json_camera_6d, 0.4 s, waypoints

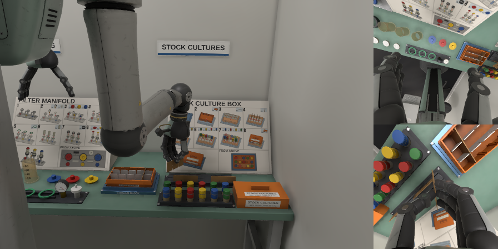R -42 121 984, -9 95 31, -76 -27 59, 0, tips 0 -8 144, 23 6 146, 0 6 146, -23 7 146. L -465 -104 915, -1 95 31, 98 -5 19, 126, tips 0 76 145, 23 -74 147, 0 -74 147, -23 -74 147. Base. Camera 529, 1 -95 -32
{"right": {"position": [-0.042, 0.121, 0.984], "rotation": [-0.645, 0.182, -0.742, -0.758, -0.268, 0.594], "gripper": 0.000, "thumb": [0.000, -0.008, 0.144], "index": [0.023, 0.006, 0.146], "middle": [0.000, 0.006, 0.146], "ring": [-0.023, 0.007, 0.146]}, "left": {"position": [-0.465, -0.104, 0.915], "rotation": [-0.190, -0.310, 0.932, 0.982, -0.047, 0.185], "gripper": 0.126, "thumb": [0.000, 0.076, 0.145], "index": [0.023, -0.074, 0.147], "middle": [0.000, -0.074, 0.147], "ring": [-0.023, -0.074, 0.147]}, "base": [0.000, 0.000, 0.000]}

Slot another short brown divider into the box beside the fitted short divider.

{"right": {"position": [-0.121, 0.122, 0.979], "rotation": [-0.215, 0.227, -0.950, -0.969, -0.173, 0.179], "gripper": 0.000, "thumb": [0.000, 0.000, 0.140], "index": [0.023, 0.002, 0.144], "middle": [0.000, -0.001, 0.143], "ring": [-0.023, 0.003, 0.144]}, "left": {"position": [-0.465, -0.105, 0.915], "rotation": [-0.191, -0.309, 0.932, 0.982, -0.048, 0.185], "gripper": 0.126, "thumb": [0.000, 0.076, 0.145], "index": [0.023, -0.074, 0.147], "middle": [0.000, -0.074, 0.147], "ring": [-0.023, -0.074, 0.147]}, "base": [0.000, 0.000, 0.000]}
